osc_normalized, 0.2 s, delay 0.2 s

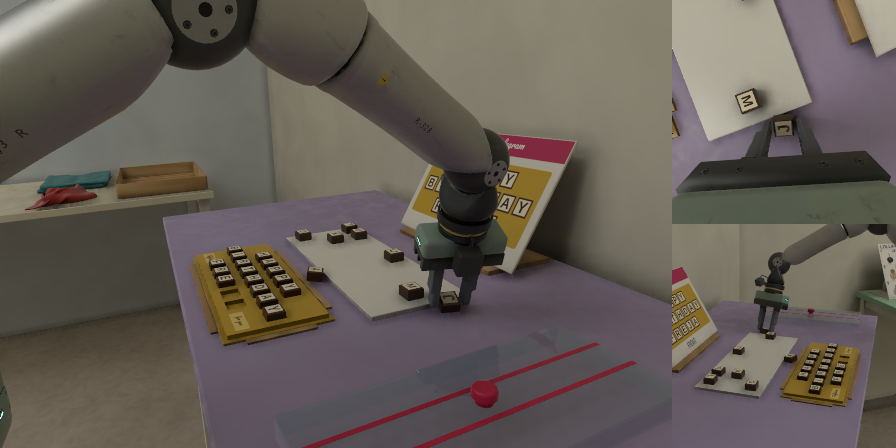R 708 115 24, 9 33 -94, 96 -28 0, 36. Camera 325 -421 322, 35 90 -27, 93 -38 -4

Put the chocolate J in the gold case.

[0.000, 0.000, 0.000, 0.000, 0.000, 0.000, 0.57]
